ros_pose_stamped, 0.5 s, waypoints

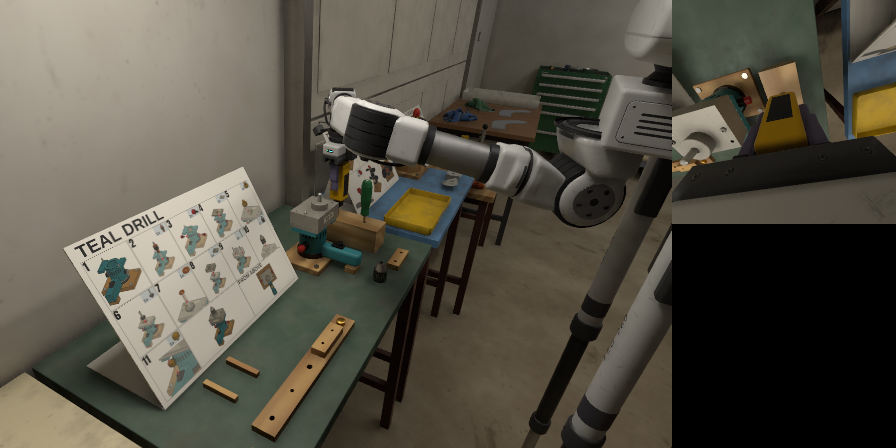R 788 -173 168, -2 0 -100, 0 -100 0, 42. Base. Camera 302 756 593, 41 -78 -47, -87 -49 5
pose: {position: {x: 0.7880, y: -0.1726, z: 0.1677}, orientation: {x: 1.000, y: -0.001, z: -0.010, w: 0.000}}
gripper: {position: 0.0419}
base: {forward: 0.0000, left: 0.0000, turn_left: 0.000}

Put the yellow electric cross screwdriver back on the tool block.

pose: {position: {x: 0.7874, y: -0.1727, z: 0.1633}, orientation: {x: 1.000, y: -0.001, z: -0.008, w: 0.000}}
gripper: {position: 0.0639}
base: {forward: -0.0001, left: 0.0001, turn_left: -0.001}
